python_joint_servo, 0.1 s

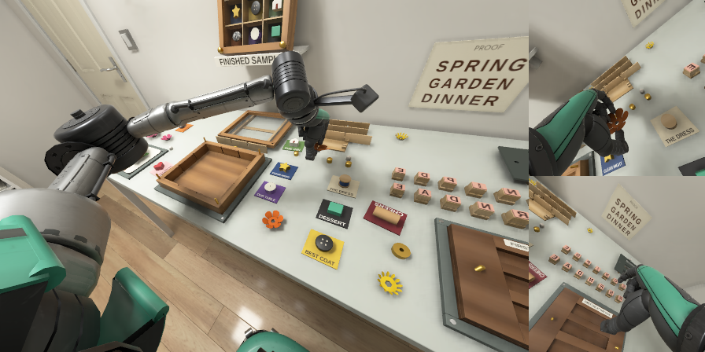R joints 125 73 -83 130 -101 86 -122, 481 -216 970, 0 0 -100, 100 0 0, 57, tips 15 -2 124, 15 96 125, 6 43 74, -10 40 66, -22 39 59. L joints 107 55 -83 117 61 -80 65, 563 151 884, 0 -1 -100, -100 -2 0, 20, tips 17 -22 106, 17 -70 107, 6 -44 74, -10 -41 66, -21 -39 59. Torso joints 129. Base. Head 31 30. Camera 202 47 1165, 57 45 -69, 50 -86 -15
right.servo_j([2.190, 1.269, -1.455, 2.275, -1.762, 1.493, -2.130])
right.gripper.move(0.057)
right.move_thumb(0.015, -0.002, 0.124)
right.move_index(0.015, 0.096, 0.125)
right.move_middle(0.006, 0.043, 0.074)
right.move_ring(-0.010, 0.040, 0.066)
right.move_little(-0.022, 0.039, 0.059)
left.servo_j([1.870, 0.956, -1.440, 2.051, 1.060, -1.397, 1.142])
left.gripper.move(0.020)
left.move_thumb(0.017, -0.022, 0.106)
left.move_index(0.017, -0.070, 0.107)
left.move_middle(0.006, -0.044, 0.074)
left.move_ring(-0.010, -0.041, 0.066)
left.move_little(-0.021, -0.039, 0.059)
torso.move(0.129)
base.move(0.000, 0.000, 0.000)
head.move(0.544, 0.519)

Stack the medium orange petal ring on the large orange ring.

right.servo_j([2.188, 1.268, -1.457, 2.274, -1.765, 1.492, -2.129])
right.move_thumb(0.015, -0.003, 0.124)
right.move_little(-0.021, 0.039, 0.058)
left.servo_j([1.863, 1.110, -1.408, 2.118, 1.085, -1.424, 1.127])
left.gripper.move(0.018)
left.move_index(0.017, -0.067, 0.107)
left.move_middle(0.006, -0.044, 0.072)
left.move_ring(-0.010, -0.041, 0.063)
left.move_little(-0.021, -0.039, 0.057)
